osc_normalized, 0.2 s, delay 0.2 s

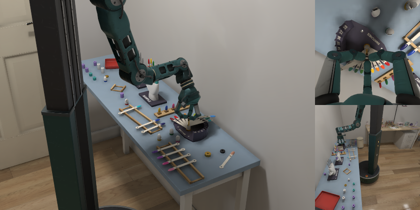R 357 231 851, 0 1 -100, -75 66 1, 11, tips 0 -14 137, 11 6 137, -13 7 138. Base. Camera 444 -1397 1870, -12 85 -50, 99 13 -1

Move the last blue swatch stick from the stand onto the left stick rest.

[0.000, 0.000, 0.004, 0.000, 0.000, 0.000, 1.00, 0.000, 0.000, 0.000, 0.000, 0.000, 0.000, 0.000, 0.000, 0.000, 0.000, 0.000, 0.000]
